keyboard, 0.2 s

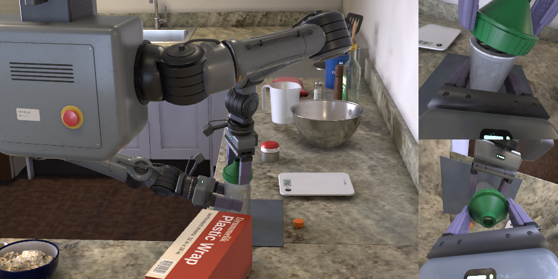R 58 708 1746, -6 99 16, -33 -17 93, 80. L 59 793 1751, 97 25 -9, -9 0 -100, 72. Camera 861, -1 33 94, 100 3 0

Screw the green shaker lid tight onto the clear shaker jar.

R> a1 f3 w2 x10 L> x5
